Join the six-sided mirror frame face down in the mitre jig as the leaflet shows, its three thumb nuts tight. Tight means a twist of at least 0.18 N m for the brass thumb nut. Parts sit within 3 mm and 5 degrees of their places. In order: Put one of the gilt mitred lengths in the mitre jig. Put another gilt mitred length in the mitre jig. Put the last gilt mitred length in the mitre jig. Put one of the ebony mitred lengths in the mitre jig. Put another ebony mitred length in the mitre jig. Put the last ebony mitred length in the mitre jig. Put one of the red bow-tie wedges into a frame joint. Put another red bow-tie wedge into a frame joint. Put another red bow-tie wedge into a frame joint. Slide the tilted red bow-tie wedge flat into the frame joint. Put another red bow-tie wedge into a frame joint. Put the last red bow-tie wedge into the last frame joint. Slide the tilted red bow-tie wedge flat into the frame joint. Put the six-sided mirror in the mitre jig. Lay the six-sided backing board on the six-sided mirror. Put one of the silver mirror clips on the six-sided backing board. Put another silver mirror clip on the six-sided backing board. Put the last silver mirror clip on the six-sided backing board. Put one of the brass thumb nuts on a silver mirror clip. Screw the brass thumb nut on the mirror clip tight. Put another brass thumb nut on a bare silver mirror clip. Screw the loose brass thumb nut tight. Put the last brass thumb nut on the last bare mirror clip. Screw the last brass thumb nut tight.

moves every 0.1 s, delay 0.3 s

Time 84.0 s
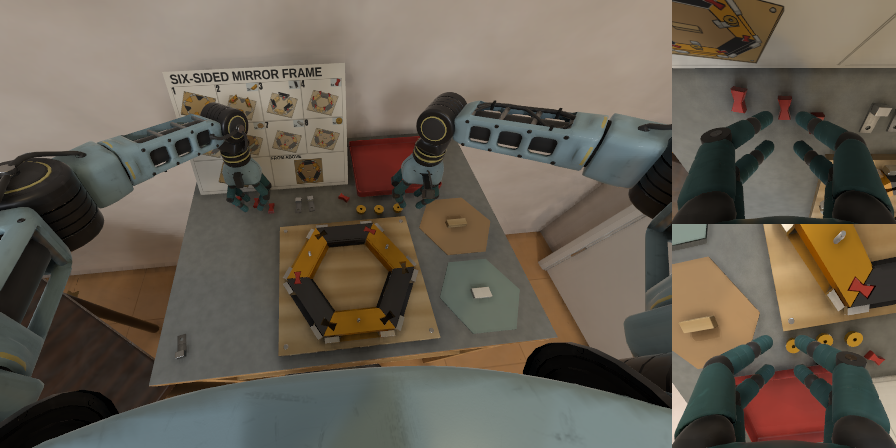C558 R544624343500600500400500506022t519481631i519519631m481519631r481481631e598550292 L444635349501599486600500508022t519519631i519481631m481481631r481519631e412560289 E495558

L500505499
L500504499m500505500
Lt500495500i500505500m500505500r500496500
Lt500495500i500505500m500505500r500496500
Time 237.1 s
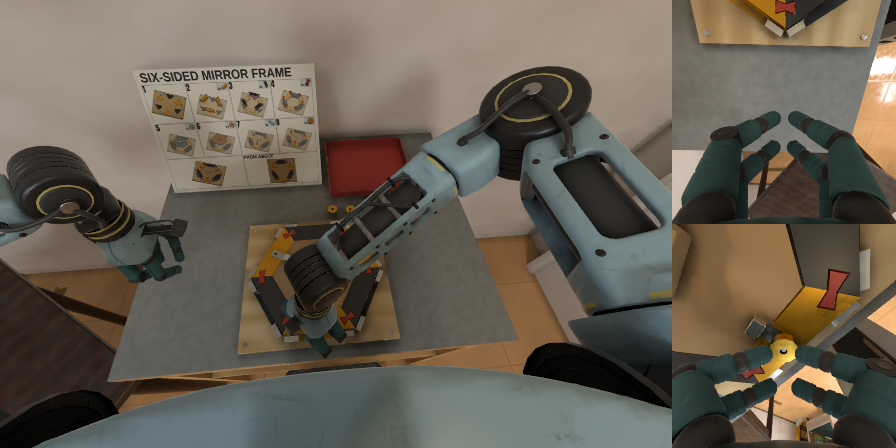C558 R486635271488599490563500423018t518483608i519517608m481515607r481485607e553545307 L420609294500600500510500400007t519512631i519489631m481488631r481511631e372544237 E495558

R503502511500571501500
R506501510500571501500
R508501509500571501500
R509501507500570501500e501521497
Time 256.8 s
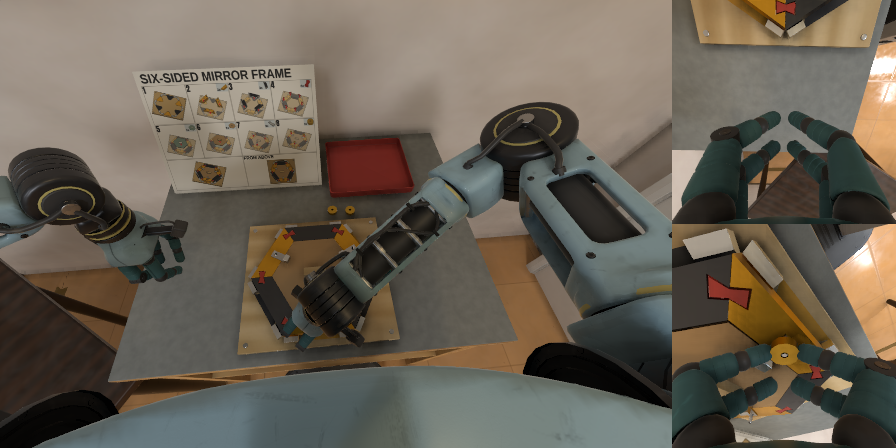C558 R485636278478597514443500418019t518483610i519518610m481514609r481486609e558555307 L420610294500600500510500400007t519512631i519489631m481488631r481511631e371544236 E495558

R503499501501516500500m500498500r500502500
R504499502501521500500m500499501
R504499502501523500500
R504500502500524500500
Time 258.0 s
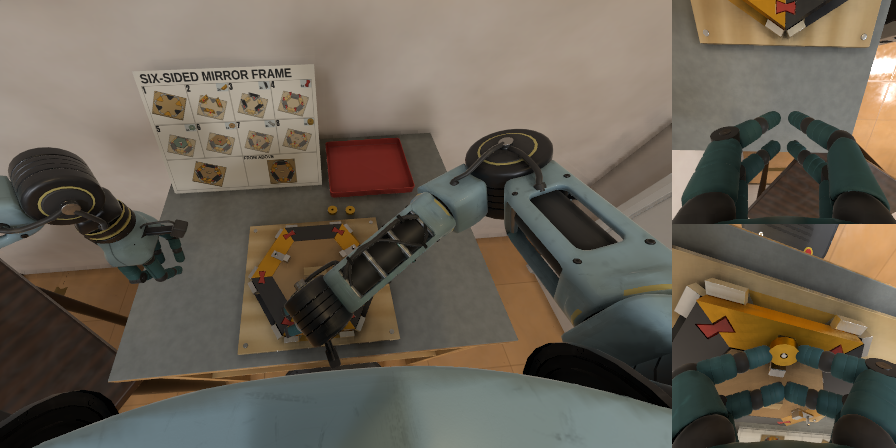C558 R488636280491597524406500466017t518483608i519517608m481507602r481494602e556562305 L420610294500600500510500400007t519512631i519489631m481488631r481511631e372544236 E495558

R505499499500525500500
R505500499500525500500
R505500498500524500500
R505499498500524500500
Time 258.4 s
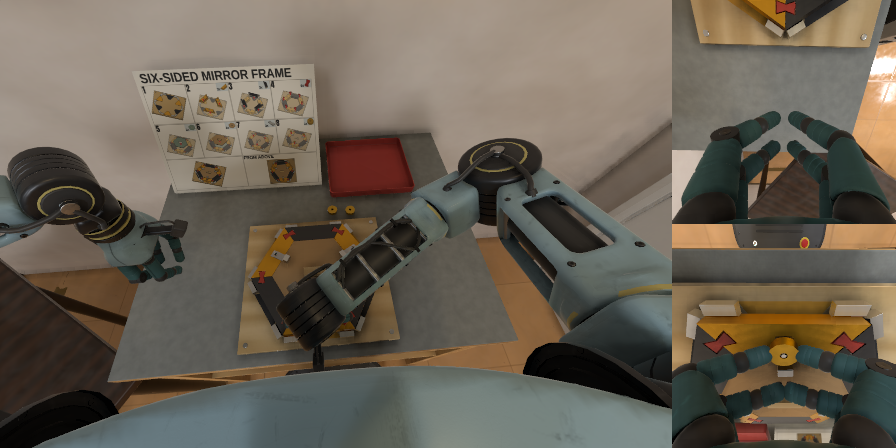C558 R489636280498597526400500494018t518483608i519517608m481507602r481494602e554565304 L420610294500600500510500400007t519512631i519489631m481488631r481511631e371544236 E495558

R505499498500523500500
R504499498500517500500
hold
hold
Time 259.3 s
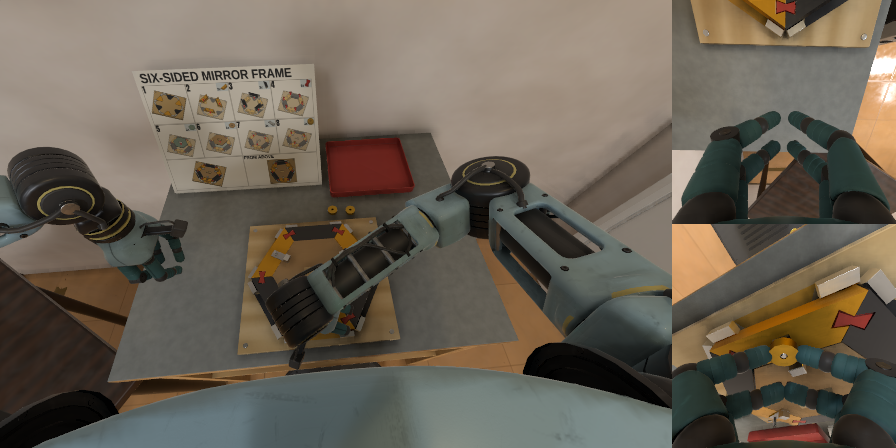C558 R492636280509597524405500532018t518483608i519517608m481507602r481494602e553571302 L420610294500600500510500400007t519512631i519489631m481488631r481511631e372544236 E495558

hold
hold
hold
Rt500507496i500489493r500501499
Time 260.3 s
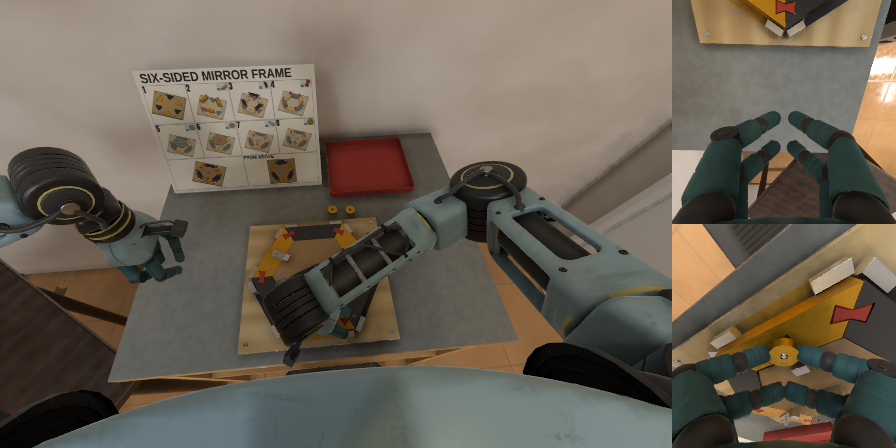C558 R492636280512597523410501543021t518482608i519519608m481507603r481493603e553573302 L420610294500600500510500400007t519512631i519489631m481488631r481511631e372544236 E495558

R501499499t500498501i500502501m500511505r500489505
R501499499m500507503r500493503
Rt500501500m500504502r500496502
hold
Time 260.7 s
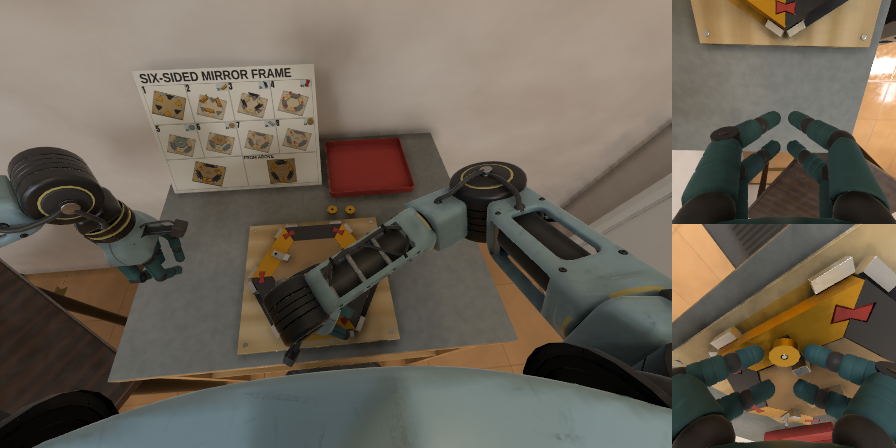C558 R492636280512597523410501544034t518475609i519525609m481518606r481482606e553573302 L420610294500600500510500400007t519512631i519489631m481488631r481511631e371544236 E495558

hold
R501499499
R501497499
R501494499
R501491499
R502488501
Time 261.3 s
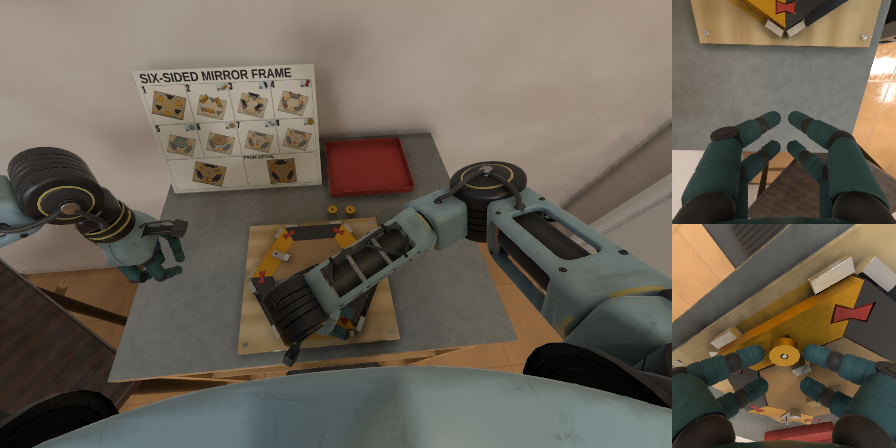C558 R492636280512597523410500544032t518476609i519524609m481523609r481477609e553573302 L420610294500600500510500400007t519512631i519489631m481488631r481511631e371544236 E495558

R503484508501498501500e505487505
R505482519501494501500
R508486537502489501500
R512492553502484501500
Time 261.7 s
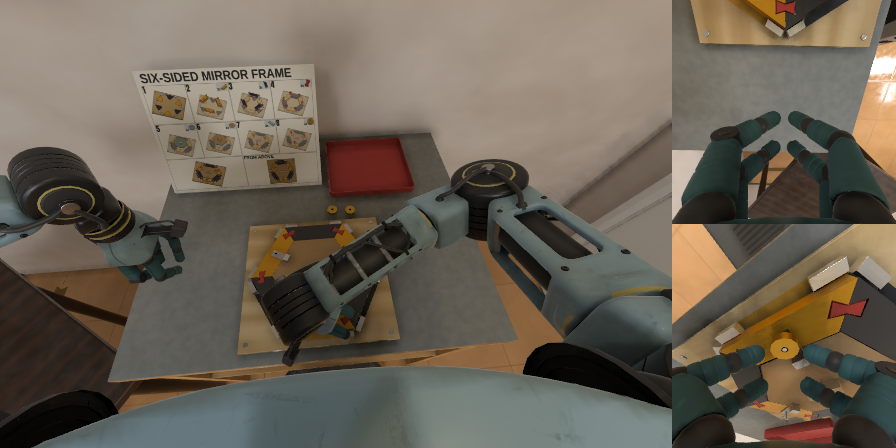C558 R492634280512597523410500544032t518476609i519524609m481523609r481477609e553572302 L420610294500600500510500400007t519512631i519489631m481488631r481511631e371544236 E495558

R514497563503481501500
R515499567504480501500
R515499568505480501500
R515499568506480500500e530480498
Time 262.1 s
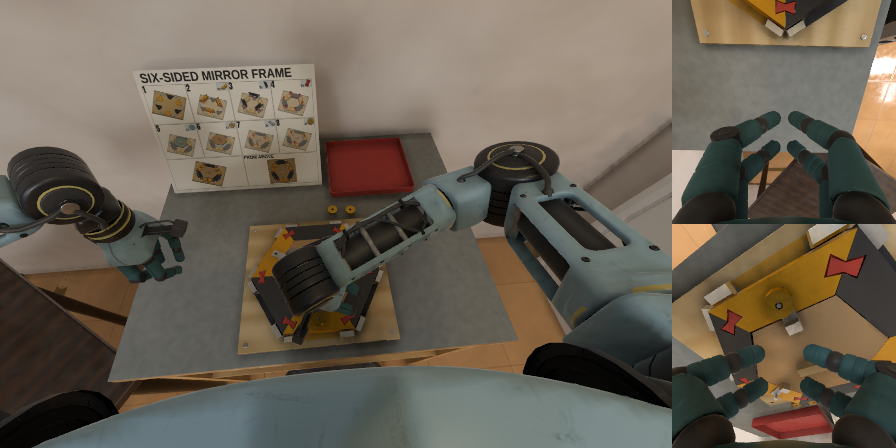C558 R494629290508596525406499533032t518476609i519524609m481523609r481477609e561565305 L420609294500600500510500400007t519512631i519489631m481488631r481511631e372544236 E495558

R515499568506479500500
R515499568506479500500
R515499568507480500500
R515500567507480500500
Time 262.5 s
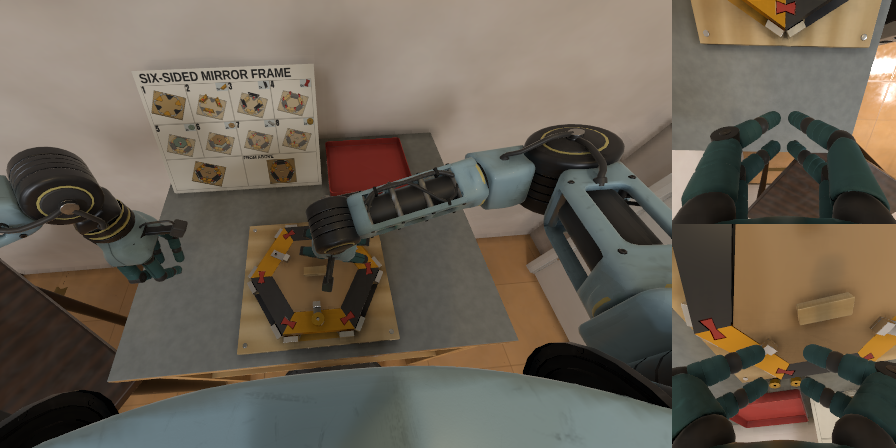C558 R499629314500595531401497510032t518476609i519524609m481523609r481477609e573559304 L420609294500600500510500400007t519512631i519489631m481488631r481511631e371544236 E495558

R514507563507482500500
R513515555507484499500e501503499
R509522537505489500500
R505524520503494500500
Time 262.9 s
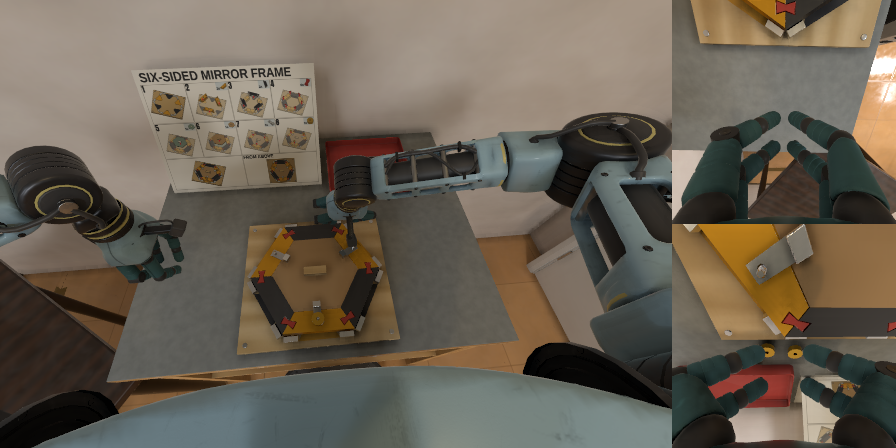C558 R503628337493593536401498486032t518476609i519524609m481523609r481477609e579555303 L420609294500600500510500400007t519512631i519489631m481488631r481511631e371544236 E495558

R502519507
R501512501501499500500
hold
R501502499
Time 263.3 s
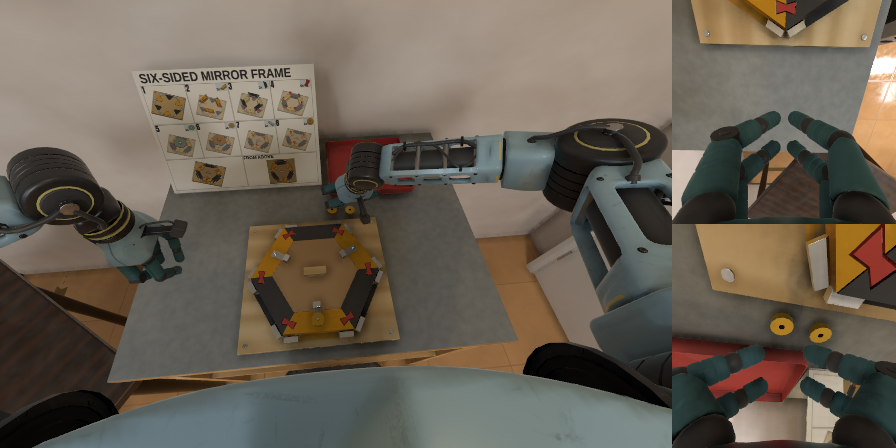C558 R506635352488591539404500471032t518476609i519524609m481523609r481477609e579557302 L420610294500600500510500400007t519512631i519489631m481488631r481511631e371544236 E495558

hold
hold
hold
hold
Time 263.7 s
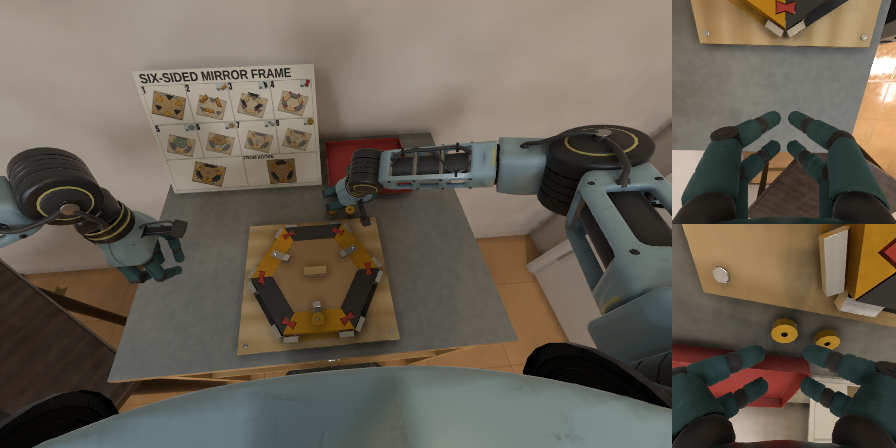C558 R506638353488591540405500470032t518476609i519524609m481523609r481477609e578558302 L420610294500600500510500400007t519512631i519489631m481488631r481511631e371544236 E495558

hold
R501503498
R501507498
R501511498
R501511498
R501510499
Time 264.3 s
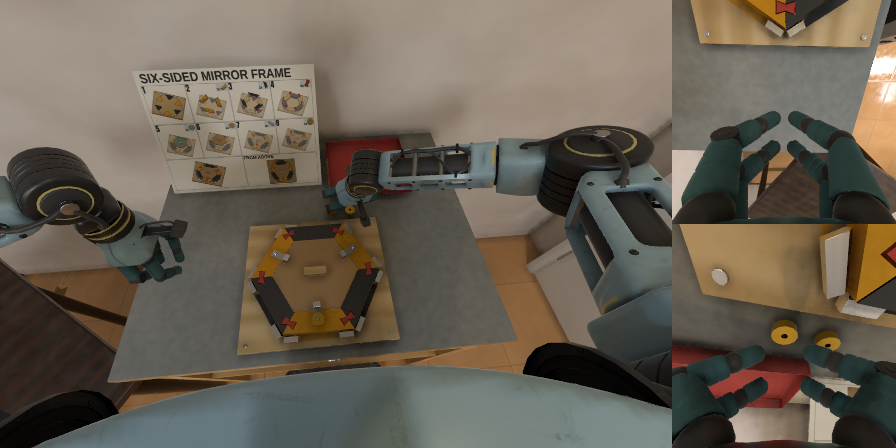C558 R506639353487591540405500470032t518476609i519524609m481523609r481477609e578559302 L420610294500600500510500400007t519512631i519489631m481488631r481511631e371544236 E495558

R501507499t500505500i500495500m500495500r500504500
R501505499
R501503499t500505500i500495500r500504500
Rt500504500i500495500m500496500r500504500
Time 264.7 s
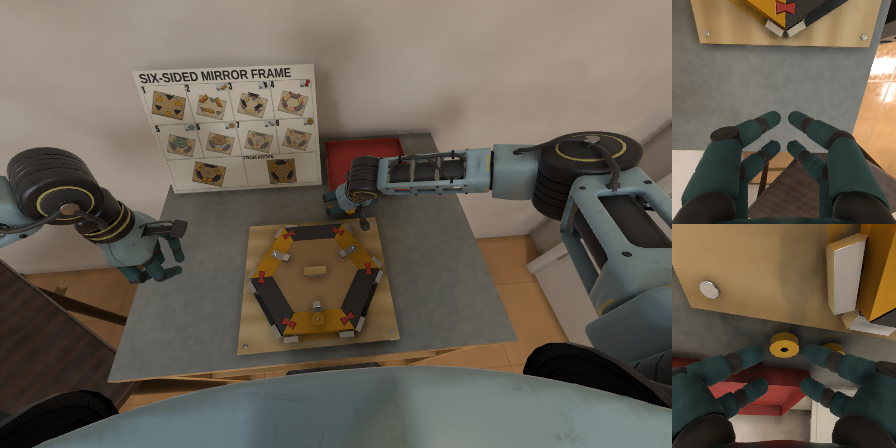C558 R507643353488591540405500470032t518476609i519524609m481523609r481477609e577561302 L420610294500600500510500400007t519512631i519489631m481488631r481511631e371544236 E495558

Rt500501500i500498499m500499500r500501500
Rt500502498i500496497m500497498r500503498
Rt500503497i500494496m500495497r500504497
hold
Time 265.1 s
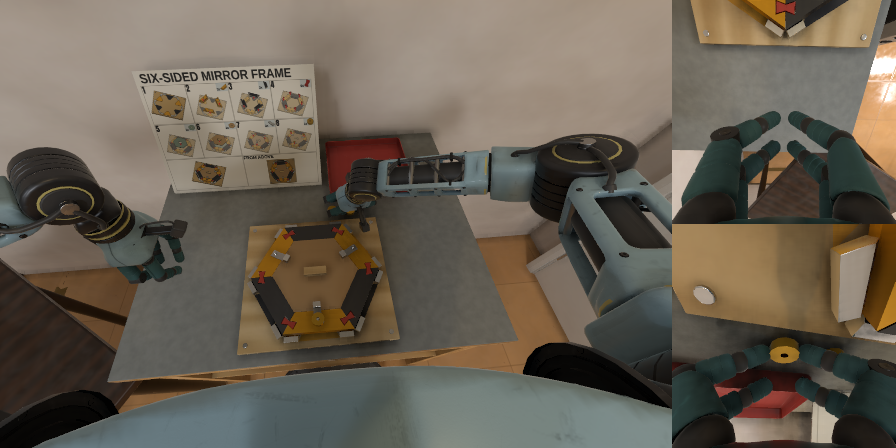C558 R507644353488591540405500470022t518482609i519520610m481518609r481481609e577562302 L420610294500600500510500400007t519512631i519489631m481488631r481511631e371544236 E495558

R500498499t500504498i500493497m500495498r500504498
R500487499r500503499
R501473498500498500500t500504499
R501462492498490497500
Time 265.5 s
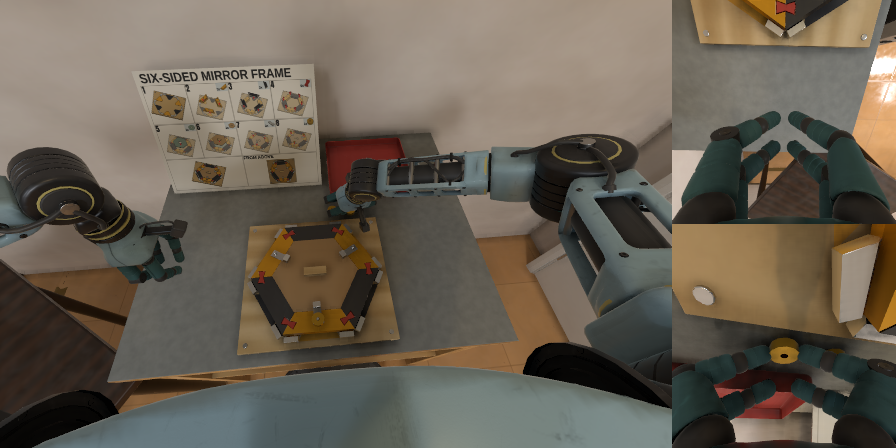C558 R507644353488591540405500470020t518482608i519519608m481514606r481485606e577562302 L420610294500600500510500400007t519512631i519489631m481488631r481511631e371544236 E495558

R501459484496479494500e510471501
R500468474493464490500e509473500
R500480467490452488500m500501500
R499490462489444489500i500494497m500501501r500499501
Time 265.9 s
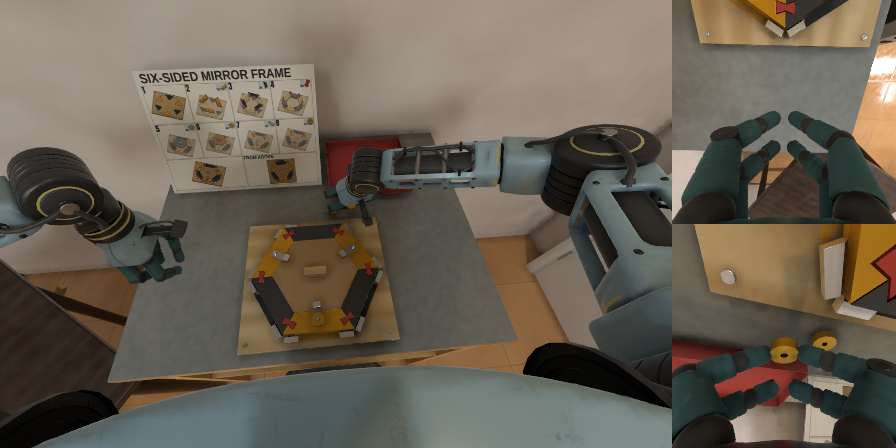C558 R506635351487591538407501464020t518482609i519519609m481512606r481487605e579558302 L420610294500600500510500400007t519512631i519489631m481488631r481511631e371544236 E495558

R499496460489440492500
R499498459490439496500i500495497m500501501
R499499459491438500500t500503499
R499500459492438504500e506507497
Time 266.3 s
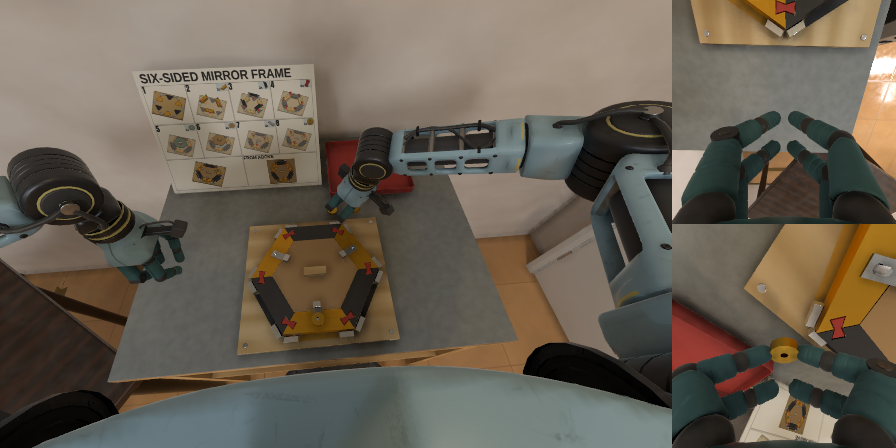C558 R506629340483596520440506420020t518482609i519519609m481512606r481487606e583550302 L420610294500600500510500400007t519512631i519489631m481488631r481511631e371544236 E495558

R499500459493438508500e505509497
R500500459493439511500e505510497
R500500461494442514500m500501500e504512497
R500502467495453514500
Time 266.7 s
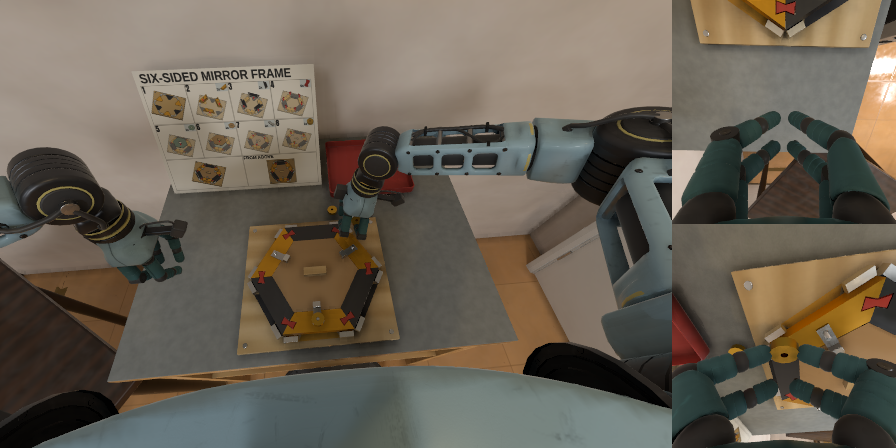C558 R505628326477597495507497400020t518482609i519519609m481513607r481486606e585551301 L420609294500600500510500400007t519512631i519489631m481488631r481511631e371544236 E495558

R499503476497466512500
R500504485498479508500
R500502492499489505500
R501501496499495502500
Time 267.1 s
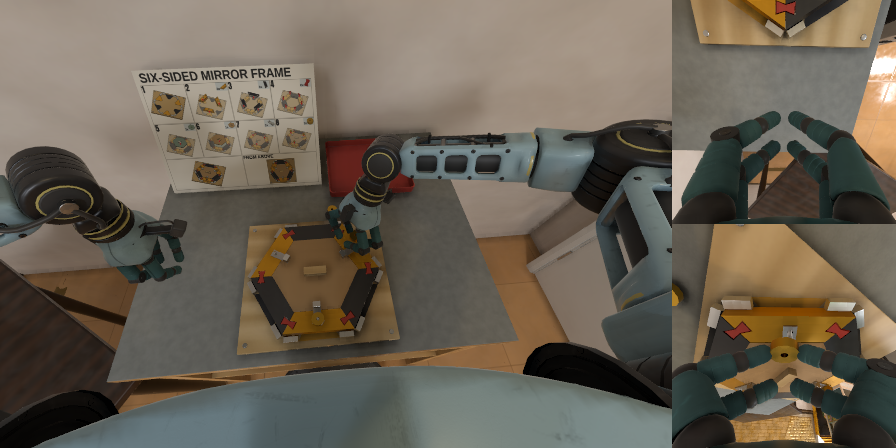C558 R505628314473593473565497424020t518482609i519519609m481514607r481486606e587554300 L420609294500600500510500400007t519512631i519489631m481488631r481511631e371544236 E495558

hold
R501500498
hold
hold
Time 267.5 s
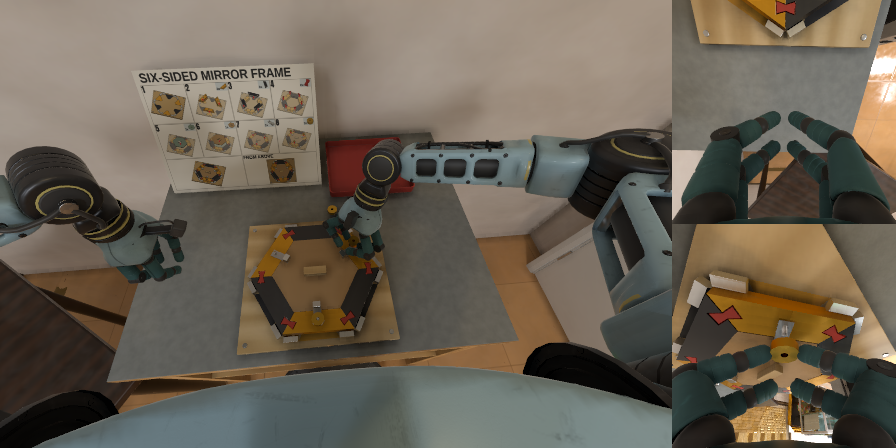C558 R505629311472591468575500434020t518482609i519519609m481514607r481486606e587557299 L420609294500600500510500400007t519512631i519489631m481488631r481511631e371544236 E495558

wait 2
R500502499501499500500
R500505499
hold
R501502499501500500500
hold
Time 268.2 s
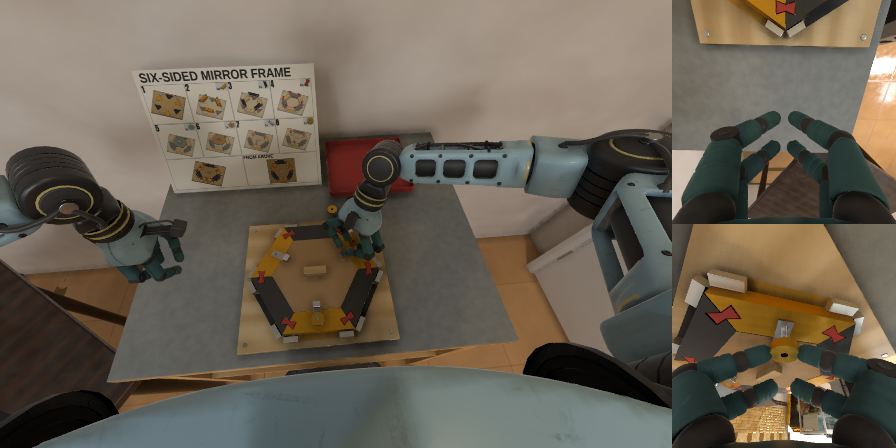C558 R504630311473591468576500435020t518482609i519519609m481514607r481486606e587557299 L420609294500600500510500400007t519512631i519489631m481488631r481511631e371544236 E495558

R501500499
hold
hold
hold
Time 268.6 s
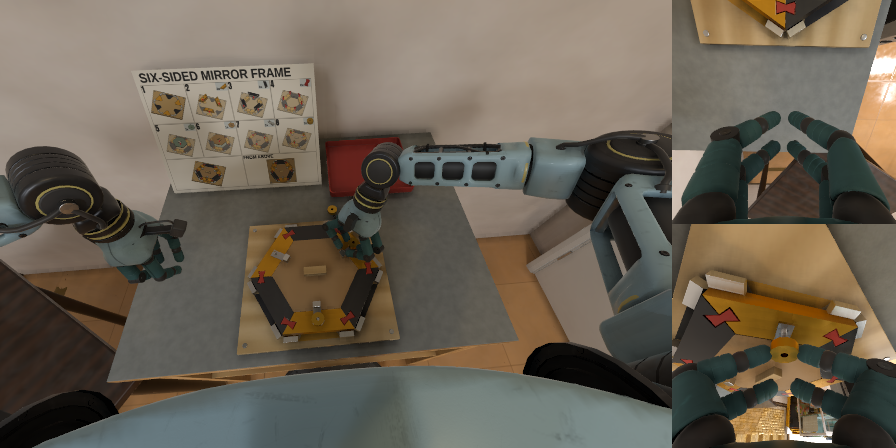C558 R505631311473591469576501435020t518482609i519519609m481514607r481486606e587558299 L420609294500600500510500400007t519512631i519489631m481488631r481511631e371544236 E495558

R500501499
R501504499
R501505499
R501506499
R500505499
R500504499
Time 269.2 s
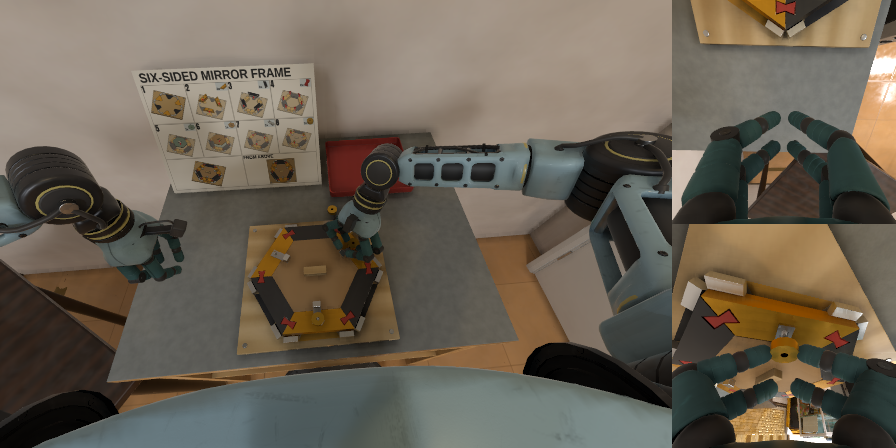C558 R505632311473591469576501435020t518482609i519519609m481514607r481486606e587558299 L420609294500600500510500400007t519512631i519489631m481488631r481511631e371544236 E495558

hold
R501501499
hold
hold
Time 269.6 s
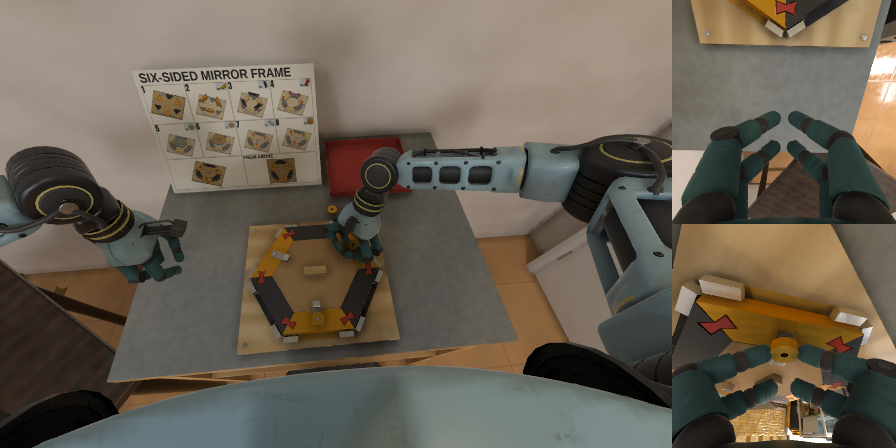C558 R504633311473591469576501435020t518482609i519519609m481514607r481486606e586559299 L420609294500600500510500400007t519512631i519489631m481488631r481511631e371544236 E495558

R499500500500512500500
R498500502500525500500
R497500505500541500500e515495493
R497500507500552500500
